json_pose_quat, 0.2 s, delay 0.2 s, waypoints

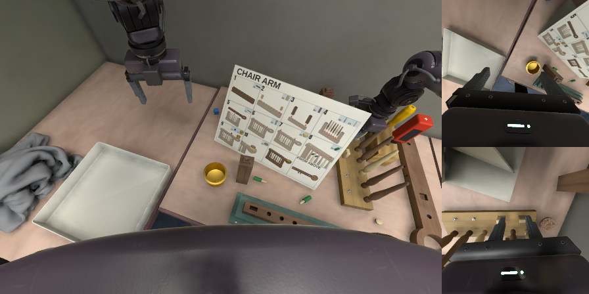R 505 -496 123, 6 6 -100, 99 -16 5, 44. L 489 122 333, 0 0 -100, 0 -100 0, 110. Base. Camera 124 -5 682, 51 -2 -86, -4 -100 0
{"right": {"position": [0.505, -0.496, 0.123], "rotation": [0.004, -0.761, -0.648, -0.045], "gripper": 0.044}, "left": {"position": [0.489, 0.122, 0.333], "rotation": [0.001, -1.000, 0.000, 0.001], "gripper": 0.110}, "base": [0.000, 0.000, 0.000]}

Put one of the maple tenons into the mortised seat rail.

{"right": {"position": [0.527, -0.507, 0.125], "rotation": [-0.041, -0.676, -0.735, 0.025]}, "left": {"position": [0.490, 0.122, 0.333], "rotation": [0.000, -1.000, 0.000, 0.001]}}
